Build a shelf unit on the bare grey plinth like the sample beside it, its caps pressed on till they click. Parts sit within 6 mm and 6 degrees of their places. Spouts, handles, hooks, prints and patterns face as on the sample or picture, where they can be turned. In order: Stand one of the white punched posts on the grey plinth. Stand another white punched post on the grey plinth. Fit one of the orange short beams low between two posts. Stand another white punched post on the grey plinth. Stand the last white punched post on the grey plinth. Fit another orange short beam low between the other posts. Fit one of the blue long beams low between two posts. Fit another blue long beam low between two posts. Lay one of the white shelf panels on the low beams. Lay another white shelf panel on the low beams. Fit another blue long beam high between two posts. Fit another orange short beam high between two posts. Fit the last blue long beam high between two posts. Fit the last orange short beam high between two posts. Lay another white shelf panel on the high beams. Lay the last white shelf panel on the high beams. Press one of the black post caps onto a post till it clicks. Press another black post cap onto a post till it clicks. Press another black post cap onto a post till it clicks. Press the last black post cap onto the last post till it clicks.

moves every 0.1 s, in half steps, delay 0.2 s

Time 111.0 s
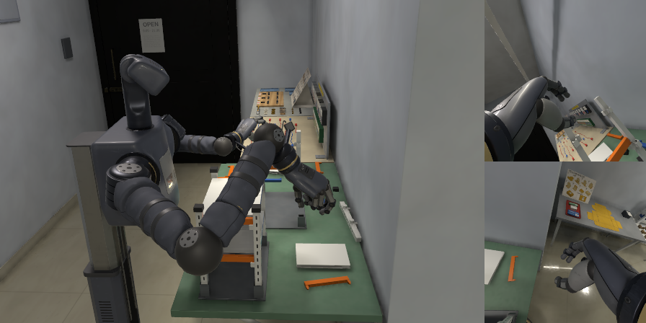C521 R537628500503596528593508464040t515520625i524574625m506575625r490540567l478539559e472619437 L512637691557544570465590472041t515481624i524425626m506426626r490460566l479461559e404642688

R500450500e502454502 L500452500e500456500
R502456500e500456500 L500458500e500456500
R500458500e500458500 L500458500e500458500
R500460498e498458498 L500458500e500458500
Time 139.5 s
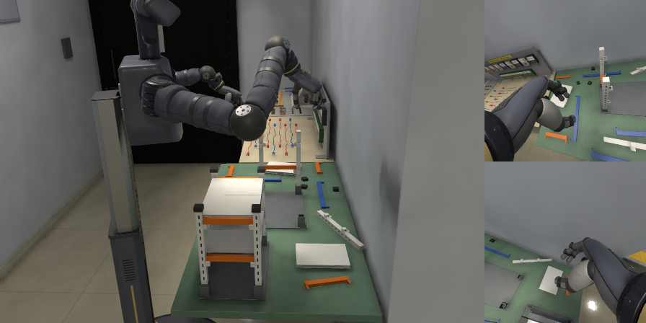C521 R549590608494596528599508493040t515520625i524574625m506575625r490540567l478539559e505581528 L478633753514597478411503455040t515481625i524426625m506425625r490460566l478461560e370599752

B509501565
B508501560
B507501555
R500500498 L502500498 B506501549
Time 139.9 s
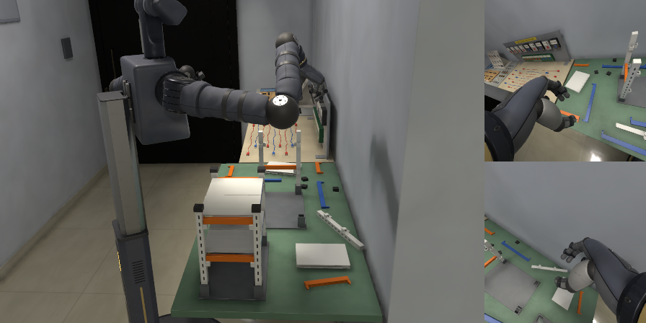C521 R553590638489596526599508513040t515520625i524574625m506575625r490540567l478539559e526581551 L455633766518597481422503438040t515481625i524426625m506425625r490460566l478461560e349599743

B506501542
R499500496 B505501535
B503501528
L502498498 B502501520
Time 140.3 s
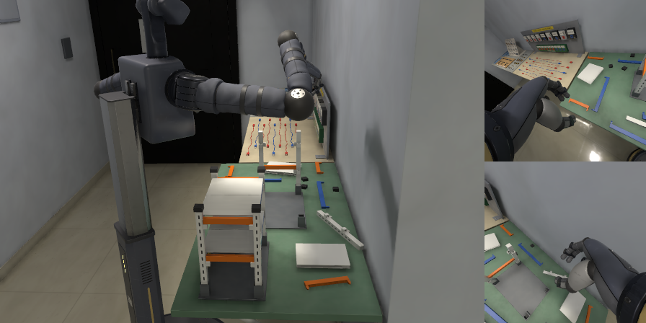C521 R552590658486596524596508526040t515520625i524574625m506575625r490540567l478539559e537581568 L438633772521597484431503428040t515481625i524426625m506425625r490460566l478461560e336599735

B502501512
R499500496 L502498498 B501500506
B500500511
B499500527
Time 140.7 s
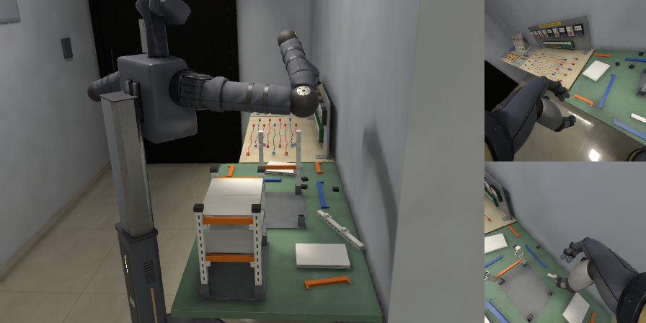C521 R551590664485596524595508530040t515520625i524574625m506575625r490540567l478539559e540581573 L433632773521597485434503425040t515481625i524426625m506425625r490460566l478461560e332599733

R498498502 L496500501 B500500545
R495498505 B500501557
B500500562
R497500505 L496502503 B500501560
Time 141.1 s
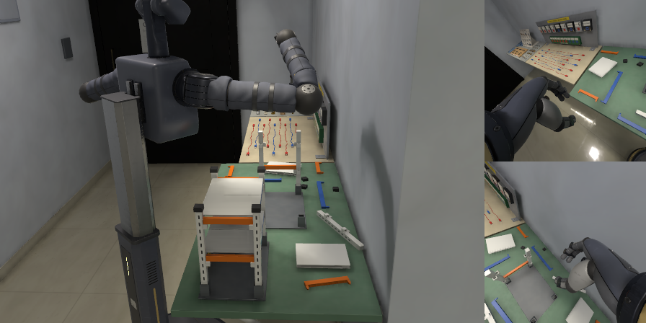C521 R546590679482596522591508541040t515520625i524574625m506575625r490540567l478539559e546581589 L416632774523597488443503418040t515481625i524426625m506425625r490460566l478461560e321599722

B500501551
B500501535
R505500493 L506498497500500500500 B499501516
R507500493 L508498497
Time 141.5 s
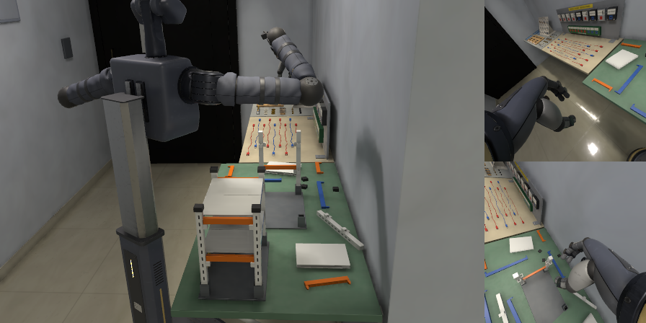C521 R536590701479596518583508555040t515520625i524574625m506575625r490540567l478539559e550581610 L392633773525596491457503410040t515481625i524426625m506425625r490460566l478461560e307599707

hold
hold
hold
hold
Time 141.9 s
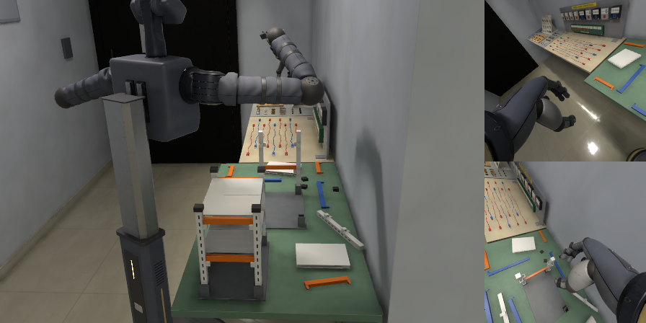C521 R537590699479596519583508555040t515520625i524574625m506575625r490540567l478539559e550581610 L393632773525597491457503410040t515481625i524426625m506425625r490460566l478461560e307599707

hold
hold
hold
R503510495 B500500500
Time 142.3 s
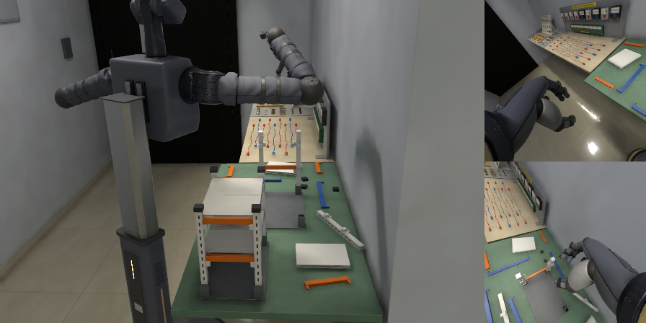C521 R536590700479596519583508555040t515520625i524574625m506575625r490540567l478539559e550581610 L393633773525596491457503410040t515481625i524426625m506425625r490460566l478461560e307599707

R507522493500502500500
R513542490498508500500
R518558485496516501500
R523576480494520503500
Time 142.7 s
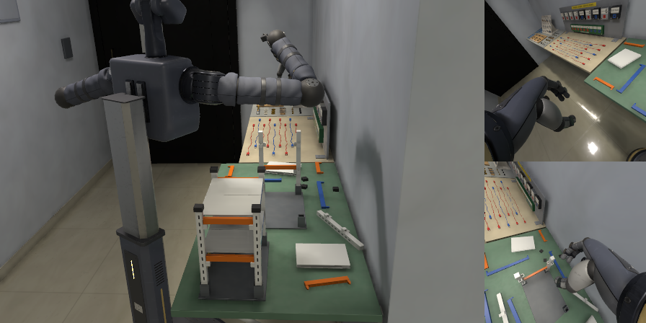C521 R538595698479596519585508552040t515520625i524574625m506575625r490540567l478539559e550583607 L393633773525596491457503410040t515481625i524426625m506425625r490460566l478461560e307599707

R529588477496520503500
R528596475496520501500
R528596475494520501500
R528596475494518501500
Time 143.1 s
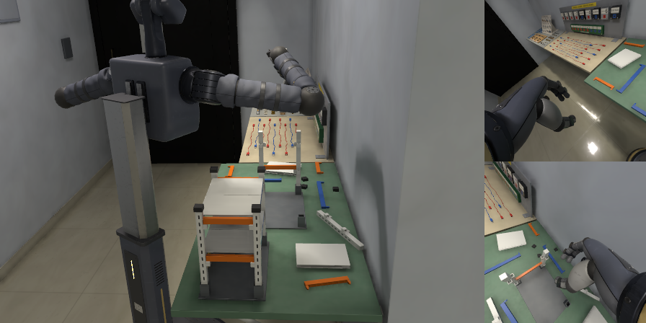C521 R544616693480596518592512537040t515520625i524574625m506575625r490540567l478539559e549589600 L393632773525597491457503410040t515481625i524426625m506425625r490460566l478461560e307599707

R530596473494518501500e493516467
R532594473494518501500
R534592470494518501500
R533592468494516501500
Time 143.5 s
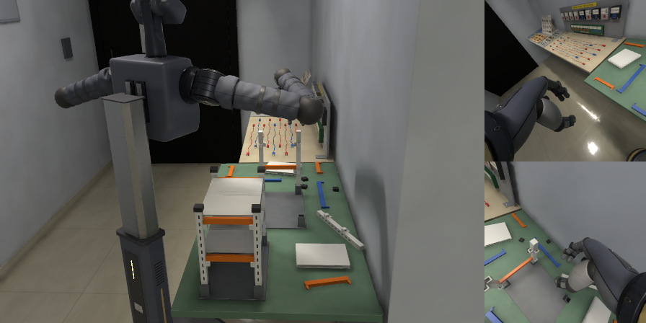C521 R550635688482597516596514525040t515520625i524574625m506575625r490540567l478539559e547594593 L393632773525596491457503410040t515481625i524426625m506425625r490460566l478461560e307599707

R533592466494514501500
R535590464494512499500
R537588464493510497500
R536586462493506497500
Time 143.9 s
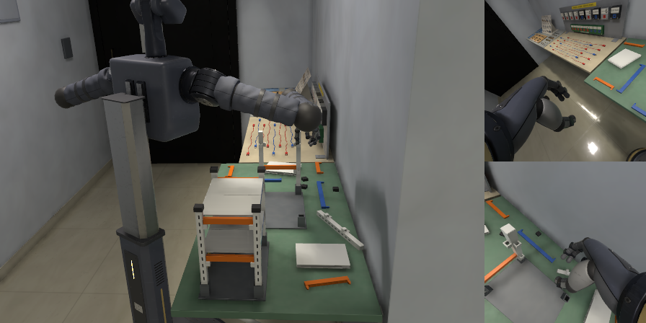C521 R557655681482597514598516514040t515520625i524574625m506575625r490540567l478539559e545599589 L393632773525597491457503410040t515481625i524426625m506425625r490460566l478461560e307599707

R536584458493504497500
R537584452495500497500e493506481
R536582448495498495500
R536578444495494495500
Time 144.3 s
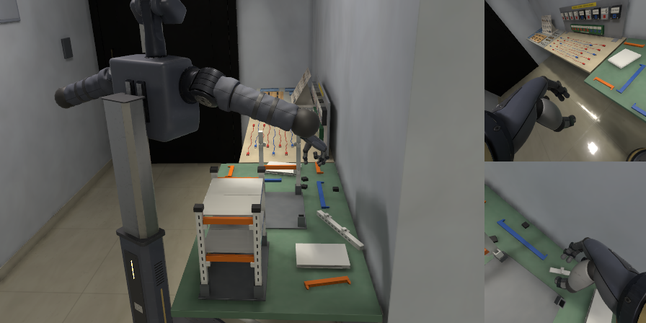C521 R566673671485598510598514511040t515520625i524574625m506575625r490540567l478539559e543601585 L393633773525596491457503410040t515481625i524426625m506425625r490460566l478461560e307599707

R533576442495492495500
R533574440497490492500
R532572436496488490500
R532570432496486490500
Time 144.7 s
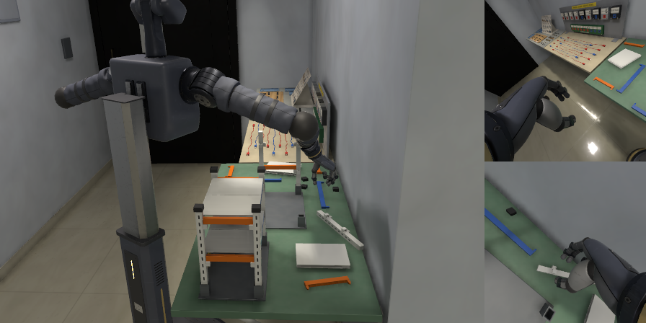C521 R573690659488599506598511516040t515520625i524574625m506575625r490540567l478539559e541603581 L393632773525596491457503410040t515481625i524426625m506425625r490460566l478461560e307599707

R532568432496484490500
R530566434496480488500
R529562439496478488500
R522552450499484492500
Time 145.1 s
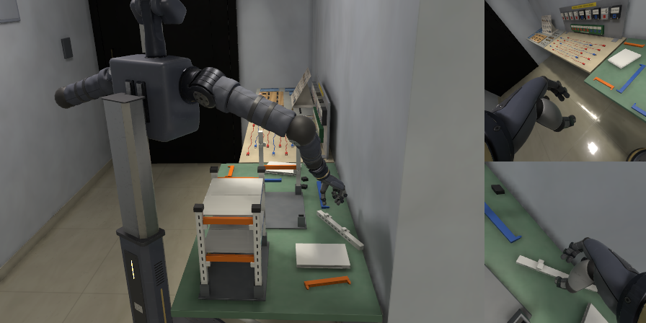C521 R580706644495600501596504528040t515520625i524574625m506575625r490540567l478539559e538605577 L393632773525596491457503410040t515481625i524426625m506425625r490460566l478461560e307599707

R515540465499490494500
R509526482e497510507
R505516493
R502508500
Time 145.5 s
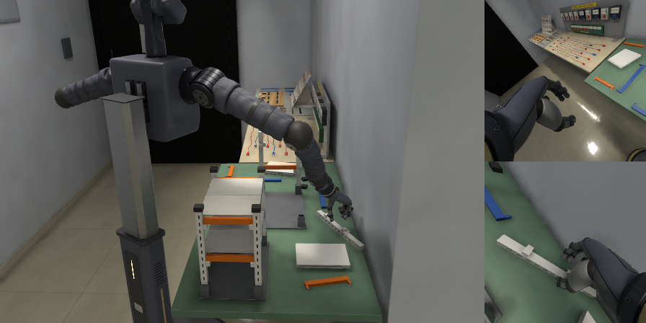C521 R584715635500600500593500537040t515520625i524574625m506575625r490540567l478539559e537609576 L393632773525597491457503410040t515481625i524426625m506425625r490460566l478461560e307599707

hold
hold
hold
R500510500
R500522500
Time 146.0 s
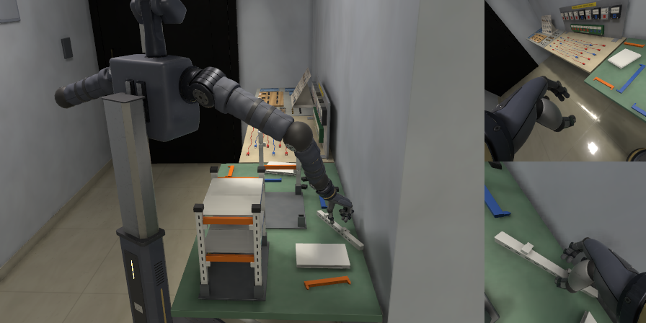C521 R584716635500600500593500537040t515520625i524574625m506575625r490540567l478539559e537609577 L393632773525597491457503410040t515481625i524426625m506425625r490460566l478461560e307599707

R500534502
R500538502
R500530500
R500516498
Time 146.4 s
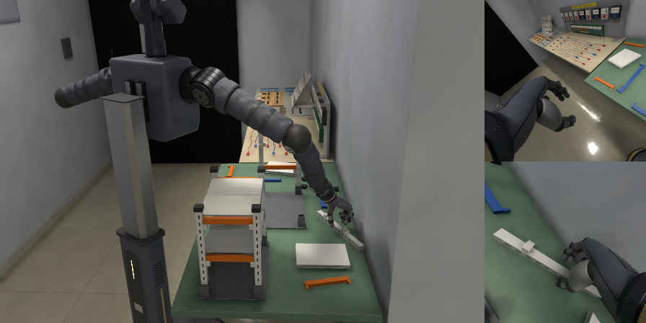C521 R584722636500600500593500537040t515520625i524574625m506575625r490540567l478539559e535614580 L393633773525597491457503410040t515481625i524426625m506425625r490460566l478461560e307599707

R500506500502500498500
hold
hold
hold
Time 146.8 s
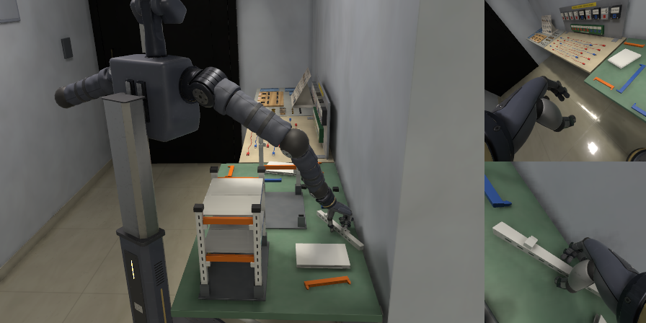C521 R584725636501600501593499537040t515520625i524574625m506575625r490540567l478539559e534617581 L393632773525597491457503410040t515481625i524426625m506425625r490460566l478461560e307599707

Rt500505500i500496500m500496500
Rt500513500i500489500m500488500
Rt500513500i500489500
Rt500508499i500492500m500492500
Rt500505498i500498499m500498499r500500499
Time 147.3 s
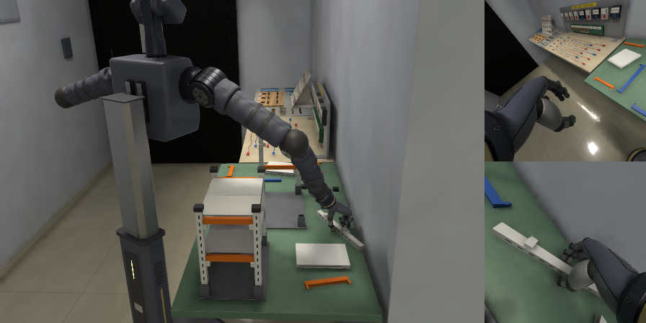C521 R584725636501600501593499537024t515528625i524567625m506567625r490540567l478539559e534617581 L393633773525597491457503410040t515481625i524426625m506425625r490460566l478461560e307599707

Rt501510496i499496498m500496498r500500497l501500498
Rt501517495i499494498m500494497
Rt501515495i499493498r500500497l501501497
Rm500493497r500500497
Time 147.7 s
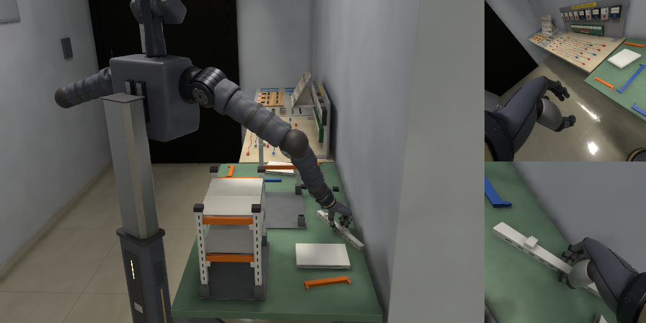C521 R584725636501600501593499537016t515532624i524563625m506563625r490540565l479539558e534617581 L393632773525597491457503410040t515481625i524426625m506425625r490460566l478461560e307599707

Ri499492498r500500497l501500498
Rr500500497l500500498
Rt501514496r500500497l500500498
hold
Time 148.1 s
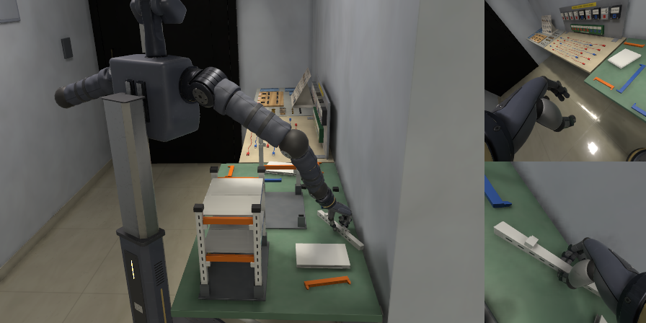C521 R584725636501600501593499537015t515533624i524563625m507563625r490540560l479540554e534617581 L393632773525597491457503410040t515481625i524426625m506425625r490460566l478461560e307599707

Rr500501497l500501498
R500496500
R500492500
R498486502r499501499l500501499
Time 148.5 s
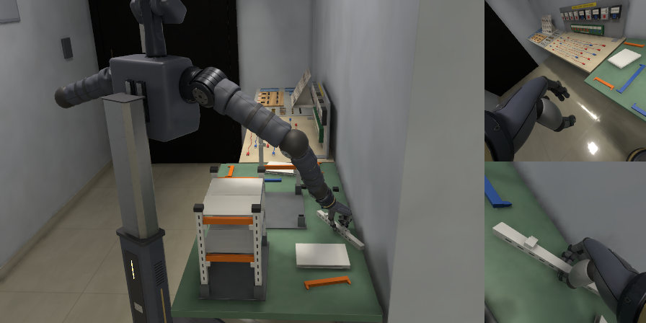C521 R584725636501600501593499537015t515533624i524563625m507563625r490541558l479541552e534616581 L393632773525597491457503410040t515481625i524426625m506425625r490460566l478461560e307599707

R493478505
R482468515
R474458526498502502500r500502499l500500499
R471460533495512509500
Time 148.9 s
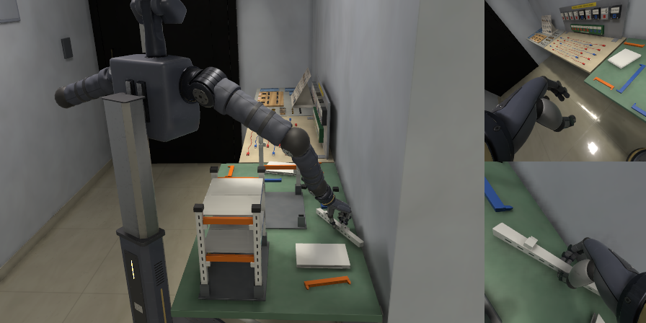C521 R583720637501600501593499537015t515533624i524563625m507563625r490541557l478542551e535614579 L393632773525597491457503410040t515481625i524426625m506425625r490460566l478461560e307599707

R473470531490520516500
R478478526490520524500
R485482521493518532500
R492486513496512535500e516484522
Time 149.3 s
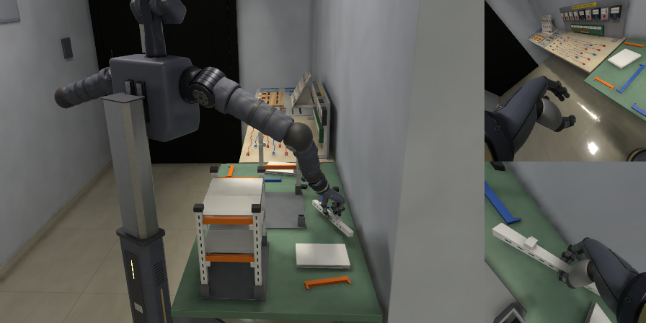C521 R576713643490599496596511525015t515533624i524563625m507563625r490543556l478542551e538610581 L393633773525597491457503410040t515481625i524426625m506425625r490460566l478461560e307599707

R493490509500506536500e516486522
R497492507504502538500
R497492505508500537500
R492490503512496535500
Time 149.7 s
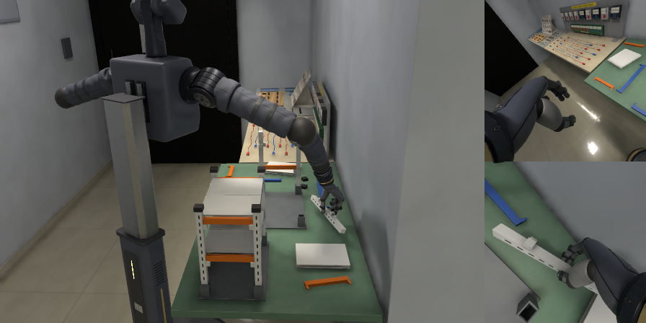C521 R574711646463593496591537520015t515533624i524563625m507563625r490543556l478542551e541608585 L393632773525597491457503410040t515481625i524426625m506425625r490460566l478461560e307599707

R488488502516494534500
R482486501518492534500
R478482502519488531500
R474478500521486529500
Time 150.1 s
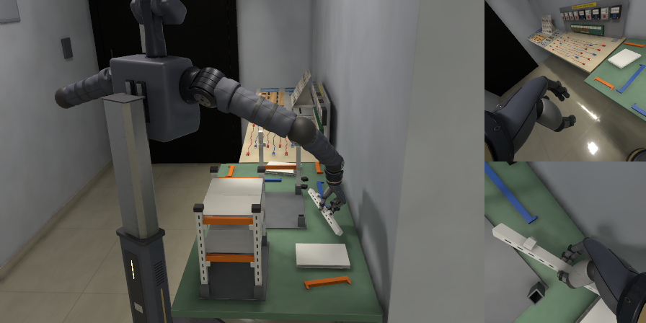C521 R570708647438579504576558530015t515533624i524563625m507563625r490543556l478542551e540609586 L393632773525597491457503410040t515481625i524426625m506425625r490460566l478461560e307599707

R471476499523486527500
R465476499524486524500
R463474498524486524500
R459470496524484524500t503514495m499492497
